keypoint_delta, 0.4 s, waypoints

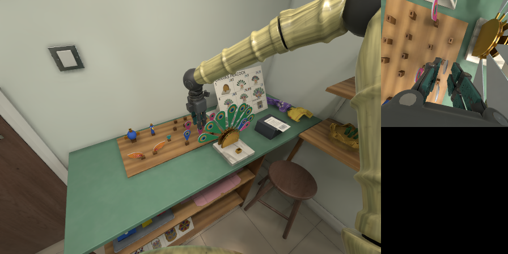R 46 466 617, 14 99 9, 50 1 -86, 26. Base. Head 0 39. Camera 597, 0 63 78, 100 0 0

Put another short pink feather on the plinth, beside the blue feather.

R500518499 B500500500
